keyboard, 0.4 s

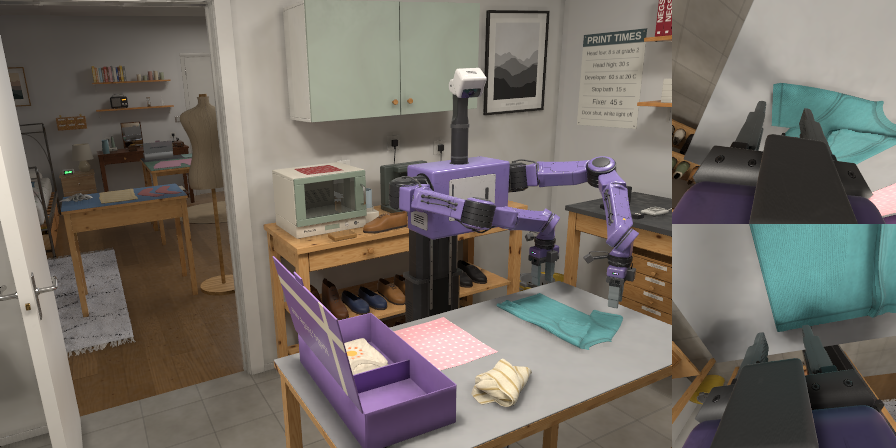R 694 718 1712, 0 100 0, -90 0 -43, 50. L 857 725 1531, 0 100 0, -61 0 -79, 50. Base. Camera 786, -1 27 96, 100 5 0

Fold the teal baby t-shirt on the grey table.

R> f35 s2 x25 L> a1 f29 x20
